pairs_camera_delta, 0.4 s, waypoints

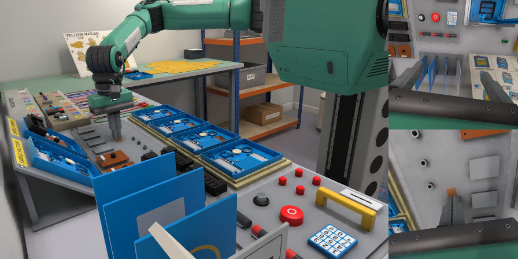R -221 13 800, 5 93 37, -81 26 -53, 0. L 108 -82 232, 5 93 37, 47 31 -83, 110. Camera 307, -5 -93 -37

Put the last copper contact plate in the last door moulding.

R: position x=+4 y=-19 z=-7 rotation rx=-0.1 ry=+0.0 rz=+0.1 | L: position x=+0 y=+0 z=+0 rotation rx=-0.1 ry=+0.0 rz=+0.0
